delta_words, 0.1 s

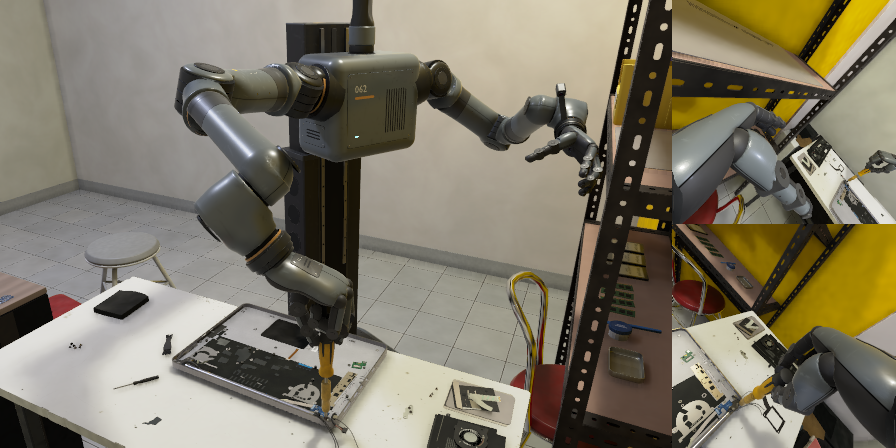R -10 413 594, 7 100 -1, 98 -7 -16, 7, tips 16 29 123, 25 60 125, 6 45 63, -14 43 56. L 449 287 1006, -76 38 -52, -60 -12 79, 96, tips 17 13 122, 29 -106 124, 6 -107 125, -18 -107 121. Camera 582, 0 38 92, 100 -1 0

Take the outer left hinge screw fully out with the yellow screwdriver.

R down 2 tipaway 0 close 7t505519494i499482493m500500501r500500500 L right 0
